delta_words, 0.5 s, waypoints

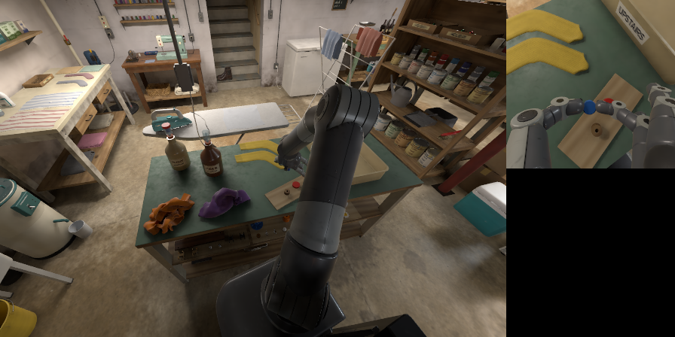R 202 754 730, 19 87 45, 93 -1 -37, 17, tips 0 -23 158, 30 103 172, 0 17 160, -30 98 175. Camera 900, 0 73 68, 100 0 0

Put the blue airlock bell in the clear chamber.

R left 112 up 58 away 18 ccw 12 close 15t500505498i500496503m500491496r500498501
